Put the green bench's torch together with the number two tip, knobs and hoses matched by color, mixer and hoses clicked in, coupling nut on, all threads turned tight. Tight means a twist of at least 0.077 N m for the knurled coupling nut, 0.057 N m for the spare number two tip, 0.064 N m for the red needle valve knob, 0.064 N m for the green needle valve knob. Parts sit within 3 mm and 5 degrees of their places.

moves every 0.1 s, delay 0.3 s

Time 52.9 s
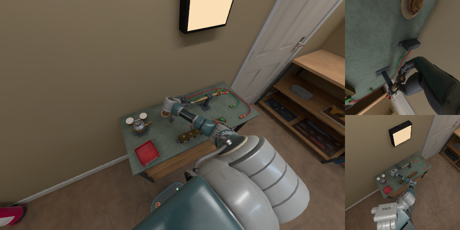C556 R530658382593528523464556574022t515527624i524564625m507565625r490543556l478541551e555620301 E465555

R513499505
R511499504
R508499503501500500500
R505498500507500503500
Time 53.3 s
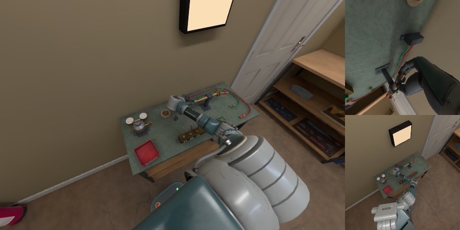C556 R537658385593528523465556575022t515527624i524564625m507565625r490543556l478541551e559618301 E465555

R502497499514499506500
R501497499517499508500
R501497499516500507500
R501498499511500504500
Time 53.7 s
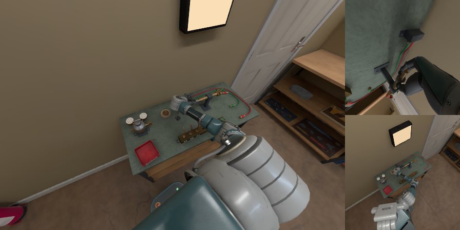C556 R540658386592529525463550578022t515527624i524564625m507565625r490543556l478541551e562617300 E465555

hold
hold
hold
hold
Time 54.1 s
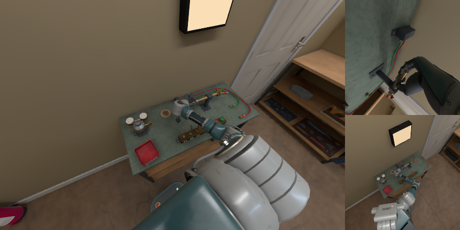C556 R540658386590531532459531586022t515527624i524564625m507565625r490543556l478541551e566618296 E465555

R500503502499501500500t500507499i500497500m500497499
R500509503t500499500i500499500m500499500
R501511502499500499500i500502500m500502500
R502511499498500499500t501501499i500504500m500503500
R504503492t500500499i500505500m500504500
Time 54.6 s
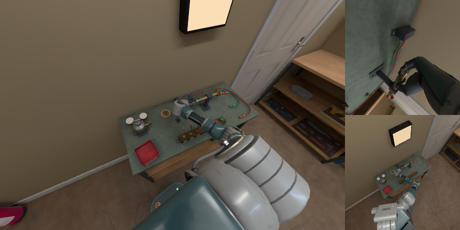C556 R540658387590531531460532586023t515525624i524562625m506564625r490543556l478541551e565619296 E465555

R505494485498500500500t500499500i500504500m500504500
R503479491t500498500i500505500m500505500r500499502l500499502
R498469501498500499500r500498504
R495472510
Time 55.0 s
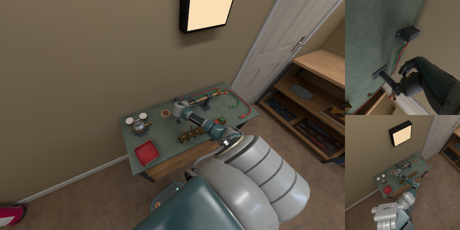C556 R541661385590531530460534585028t516524624i524567625m507567625r490543556l478541551e565619295 E465555

R494484513499501499500l501500502
R494501511498501499500i499496499m500499500r500500501
R496515507i500499500r500500502l501499503
R500525497499500499500l500499504
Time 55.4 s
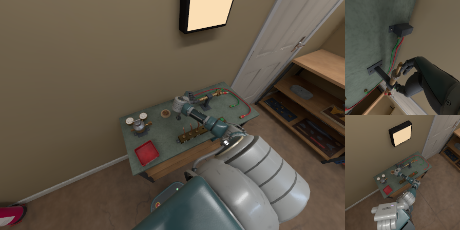C556 R540652387590531529460537584034t515523624i524572625m507572625r490541559l478540553e567617297 E465555

R505526488499500500500t500500501i500501501r500500502l500499504
R508517482498499500500r500500502l500500502
R508500484t502505500r500500502l501500501
R503480493499500499500t500501500r500500502l501500501
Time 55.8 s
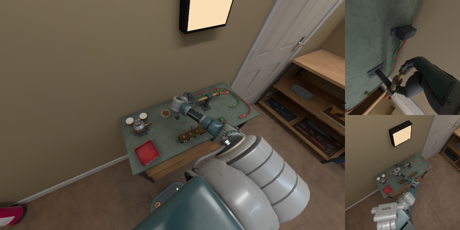C556 R539657389591531528462539584036t513520624i524571625m507571625r490541561l478540556e562618299 E465555

R497469503498501499500r500500502
R494472511m499495499
R493485513499500499500i499494499
R494503510498500499500
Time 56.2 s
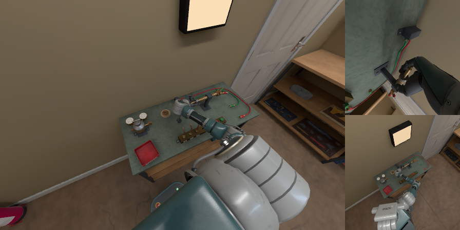C556 R542658384591531528461541582036t515523624i524572626m507576626r490541564l479539559e566618296 E465555

R496516506r500499501
R501524496499500500500
R506525487499500500500i500501500
R509515481498500500500
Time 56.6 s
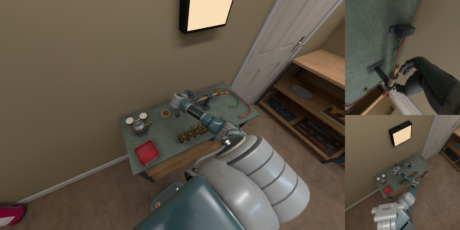C556 R539653390592531526462544581034t515522624i524571625m506571625r490541565l479539559e562617301 E465555

R508499483498500499500t503505500
R502480494t501501500e509493504
R496470505499500499500
R493473513499501499500
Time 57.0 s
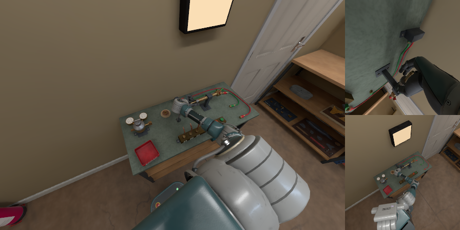C556 R542661385592531525463546580035t514522625i524572625m506571625r490540566l479539559e563619297 E465555

R493486514498501500500i499494499
R495504510498500500500
R497517505i500499500
R502525494499500499500
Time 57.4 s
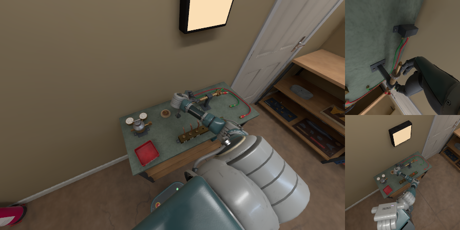C556 R540652387592530524463548580036t515522625i524574626m506572625r490540566l479539559e564616300 E465555

R507524485498500499500
R509514480
R507497484499500500500t502504499
R501479495499500499500
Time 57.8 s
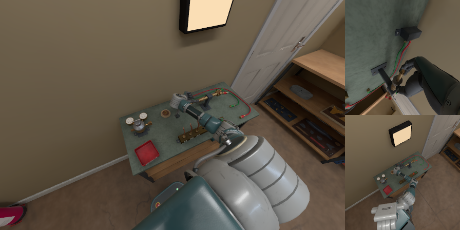C556 R540659389593530523464551578038t513518625i524571625m506571625r490540566l479539559e560617302 E465555

R496471507498500499500
R493475515
R493487515499501499500i499494499
R494504509
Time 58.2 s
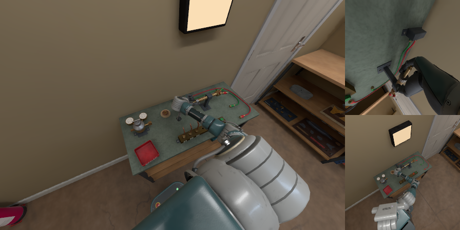C556 R542658384593530523464553577036t515523624i524571625m507576626r490540566l479539559e564617299 E465555

R497517504498500500500t500499501i500499500
R503524493498500500500
R507523483499500499500i500501500
R509513479499500499500
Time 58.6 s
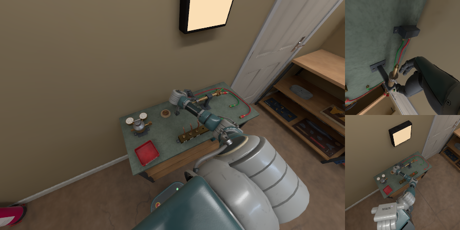C556 R539654391593529521465555576033t515523624i524571625m506571625r490540566l479539559e559616304 E465555

R508496484498500500500t502505499
R501479496498500500500t500502499
R495472508
R492476516499501499500t500499500
